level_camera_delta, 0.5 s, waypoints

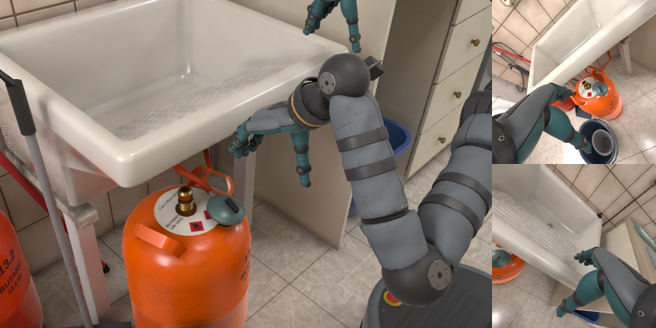R 186 395 932, 0 100 0, -72 0 70, 96, tips 15 -12 123, 21 106 124, 4 106 125, -13 107 122, -28 104 102. L 67 477 624, 0 100 0, 72 0 -70, 96, tips 15 12 123, 21 -106 124, 4 -106 125, -13 -107 122, -28 -104 102. Camera 1234, 2 61 79, 100 -4 0

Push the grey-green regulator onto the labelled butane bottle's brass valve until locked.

R500500500500500500500 L499544500500500500500
